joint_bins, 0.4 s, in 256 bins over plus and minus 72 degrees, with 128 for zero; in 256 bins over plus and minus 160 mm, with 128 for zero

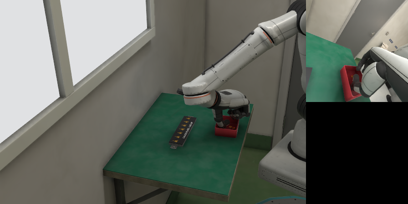R joints -52 10 116 -70 131 110, 320 153 28, -6 -31 -95, -17 -93 31, 5, tips 25 47 155, 25 86 157, 9 62 105, -14 59 92, -31 57 82. Torso joints 317. Camera -288 1255 767, 60 -65 -46, -75 -66 -4

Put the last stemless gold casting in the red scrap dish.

125 114 126 122 136 120 55 126 119 130 126 137 130 128 128 128 128 127 129 129 127 129 128
